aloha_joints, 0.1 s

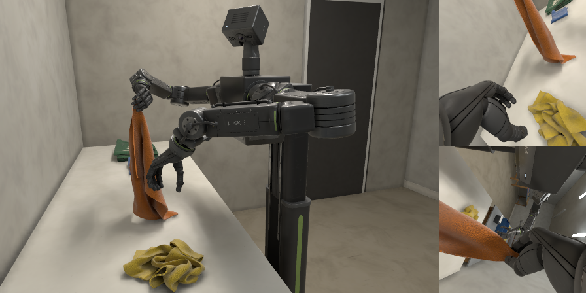R joints 76 62 -60 116 131 -53 -112, 463 -97 1245, 61 61 -50, -71 71 0, 0, tips 16 39 102, 17 53 106, 2 49 105, -11 44 102, -23 46 92. L joints 55 93 -61 131 89 -48 -3, 400 290 1080, 0 0 -100, -76 64 0, 43, tips 13 -11 105, 18 -67 106, 3 -68 105, -10 -68 102, -23 -70 92. Torso joints 819. Base. Camera 481 1050 1372, -27 -93 -24, -96 28 -2
[0.960, 1.623, -1.058, 2.279, 1.556, -0.830, -0.046, 0.54, 0.013, -0.011, 0.105, 0.018, -0.067, 0.106, 0.003, -0.068, 0.105, -0.010, -0.068, 0.102, -0.023, -0.070, 0.092, 1.328, 1.089, -1.054, 2.027, 2.286, -0.926, -1.954, 0.00, 0.016, 0.039, 0.102, 0.017, 0.053, 0.106, 0.002, 0.049, 0.105, -0.011, 0.044, 0.102, -0.023, 0.046, 0.092, 0.819, 0.000, 0.000, 0.000]

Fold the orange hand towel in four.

[0.968, 1.626, -1.041, 2.281, 1.575, -0.849, -0.047, 0.54, 0.013, -0.012, 0.105, 0.018, -0.067, 0.106, 0.003, -0.067, 0.105, -0.010, -0.068, 0.102, -0.023, -0.069, 0.092, 1.341, 1.084, -1.046, 2.021, 2.289, -0.937, -1.938, 0.00, 0.019, 0.069, 0.081, 0.017, 0.029, 0.095, 0.004, 0.038, 0.100, -0.011, 0.044, 0.102, -0.023, 0.046, 0.092, 0.846, 0.000, 0.000, 0.000]
